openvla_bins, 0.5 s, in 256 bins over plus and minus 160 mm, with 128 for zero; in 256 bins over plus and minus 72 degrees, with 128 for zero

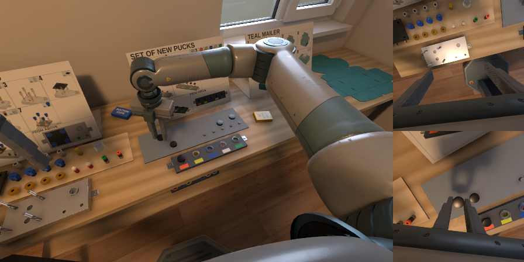R -138 19 637, -1 64 77, 98 15 -11, 28. L -380 78 327, 0 65 76, 96 -22 19, 128. Camera 1315, 0 -65 -76

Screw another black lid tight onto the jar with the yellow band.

195 148 110 128 68 57 33 128 128 128 128 128 128 255
